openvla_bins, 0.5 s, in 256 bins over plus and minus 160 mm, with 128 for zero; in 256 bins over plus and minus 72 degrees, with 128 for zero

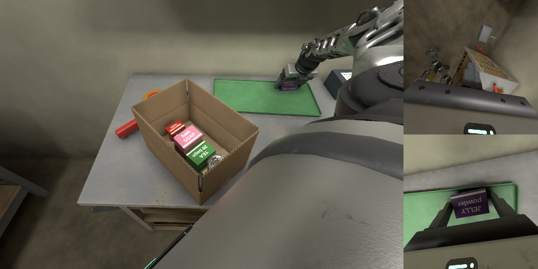R 372 -213 784, -2 28 96, 100 -3 3, 88. L -494 195 162, -6 38 92, -22 -91 36, 0. Base. Head -43 53. Camera 1339, 0 -60 -80

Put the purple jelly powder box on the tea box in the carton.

128 126 125 128 128 128 138 128 128 128 128 128 128 1 128 128 128 128 128
